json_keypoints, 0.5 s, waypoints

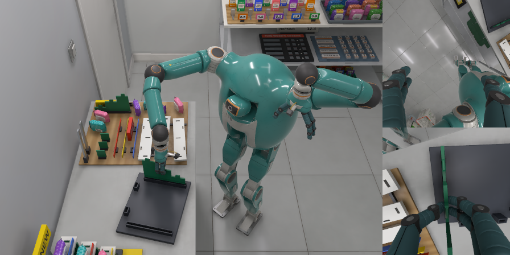R 533 -132 123, 5 1 -100, 89 46 5, 0, tips 0 -9 144, 12 8 146, -12 8 146. L 279 323 522, 0 0 -100, 0 -100 0, 126, tips 0 75 145, 12 -74 147, -12 -74 147. Base. Camera 1254 683 1543, -52 -45 -73, -65 76 -1
{"right": {"points": [526.8, -133.3, 242.4, 524.2, -136.2, 122.0, 542.0, -127.0, 123.1], "thumb": [0.0, -8.5, 144.2], "index": [11.5, 8.3, 145.8], "middle": [-11.5, 8.4, 145.9]}, "left": {"points": [279.1, 323.8, 642.1, 279.0, 250.4, 522.3, 279.3, 396.5, 522.0], "thumb": [0.0, 75.1, 145.4], "index": [11.5, -74.1, 146.5], "middle": [-11.5, -74.1, 146.5]}, "base": [0.0, 0.0, 0.000]}

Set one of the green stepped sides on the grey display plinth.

{"right": {"points": [527.6, -133.1, 221.7, 525.1, -135.9, 101.4, 542.8, -126.8, 102.5], "thumb": [0.0, 17.5, 128.2], "index": [11.5, -13.3, 134.0], "middle": [-11.5, -14.6, 133.9]}, "left": {"points": [279.1, 323.7, 642.1, 278.9, 250.4, 522.3, 279.2, 396.5, 522.0]}, "base": [-0.1, 0.0, 0.000]}
